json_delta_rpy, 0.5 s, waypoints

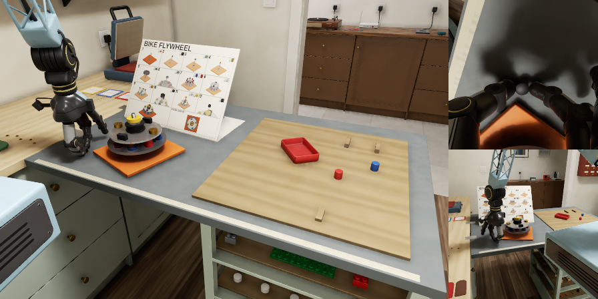R 641 246 26, 9 2 -100, 97 24 10, 18, tips 0 -23 176, 30 98 175, 0 18 178, -30 98 175. Camera -69 -413 474, 84 25 -48, 28 -96 -2

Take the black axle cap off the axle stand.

{"arm": {"position": {"x": 0.2, "y": 0.1, "z": 6.4}, "grip": 0.26, "thumb": {"thumb_x": 0.0, "thumb_y": -12.2, "thumb_z": -0.3}, "index": {"index_x": 0.0, "index_y": 22.5, "index_z": -15.1}, "middle": {"middle_x": 0.0, "middle_y": 9.0, "middle_z": -0.1}, "ring": {"ring_x": 0.0, "ring_y": 22.5, "ring_z": -15.1}}}
